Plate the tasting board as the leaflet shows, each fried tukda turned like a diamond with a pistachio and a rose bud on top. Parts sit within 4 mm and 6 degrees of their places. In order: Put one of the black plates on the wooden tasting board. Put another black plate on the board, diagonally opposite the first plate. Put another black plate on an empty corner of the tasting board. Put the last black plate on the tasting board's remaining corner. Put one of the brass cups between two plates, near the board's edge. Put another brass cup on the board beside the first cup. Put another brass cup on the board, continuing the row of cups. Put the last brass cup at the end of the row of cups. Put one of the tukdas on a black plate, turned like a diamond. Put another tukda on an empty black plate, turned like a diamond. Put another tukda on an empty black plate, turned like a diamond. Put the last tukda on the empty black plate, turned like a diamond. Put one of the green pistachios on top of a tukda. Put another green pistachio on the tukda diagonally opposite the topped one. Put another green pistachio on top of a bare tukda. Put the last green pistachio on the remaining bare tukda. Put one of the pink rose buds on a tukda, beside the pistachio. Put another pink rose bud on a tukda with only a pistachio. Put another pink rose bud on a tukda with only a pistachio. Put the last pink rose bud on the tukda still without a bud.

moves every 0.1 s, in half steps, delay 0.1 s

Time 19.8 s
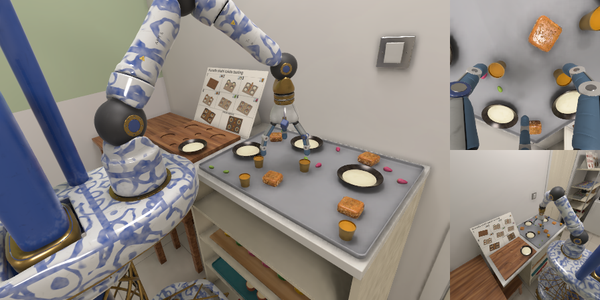C527 R544594425501600501427500569136t500424647i566538646m434538646e478483423

R611500437499510498500
R611500437499508498500
R611502437499508498500
R608506437500508500500
R599514445e570576460
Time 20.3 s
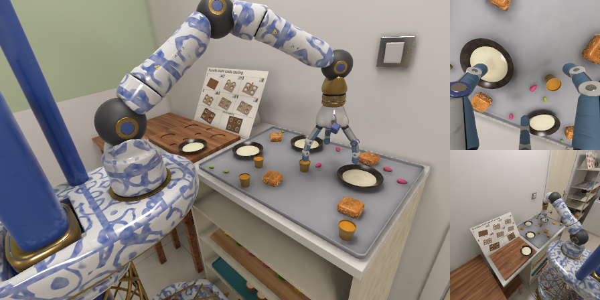C527 R574595408499600499433500574136t500424647i566538646m434538646e500500414

R584518454500504497500e559574461
R560522470e542560469
R536524481
R517516492
hold
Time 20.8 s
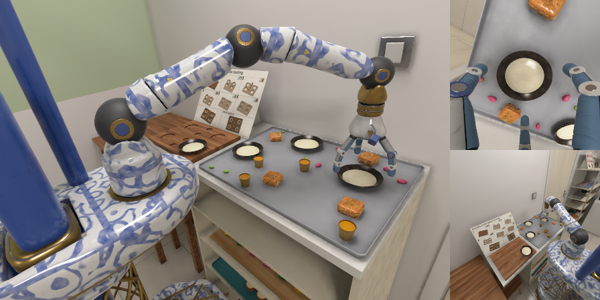C527 R588600400500600500434500575136t500424647i566538646m434538646e510514407

hold
hold
R498510501
R497522502
R497534502
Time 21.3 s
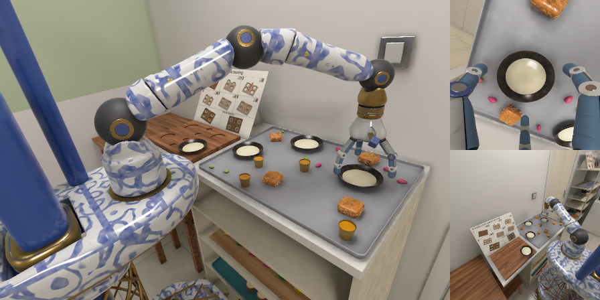C527 R587603400500600500434500575136t500424647i566538646m434538646e510515408

R498538501
R500532500502502499500
R500522500
R500510500
hold
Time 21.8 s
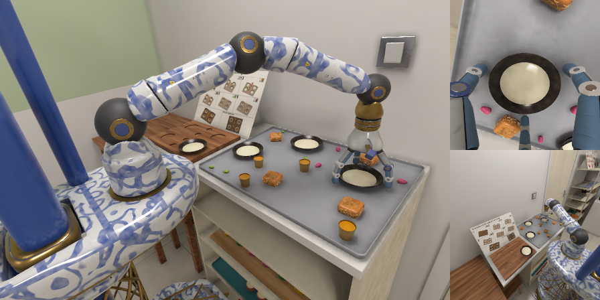C527 R587610401501600500435500576136t500424647i566538646m434538646e511518408

hold
Rt500503500i496499500m504498500
Rt500506500i495497500m505497500
Rt500505500i495497500m505497500
Rt500503500i495497500m505497500
Rt500502500i495497500m505497500
Ri495497500m505497500
Rt500503500i495497500m505497500
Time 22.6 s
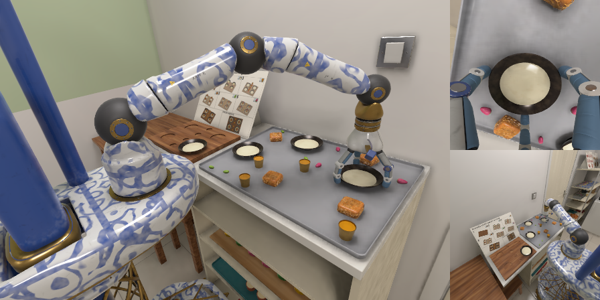C527 R587610401501600500435500576119t500431647i558533646m442533646e511517408

R500500500t500504500i499500500m505497500
Rt500499500m505497500
Rt500503501i494496501m505497501
Rt500507501i488493501m509495501
Rt500511501i484491501m512493501
Rm512494501
Ri486491501
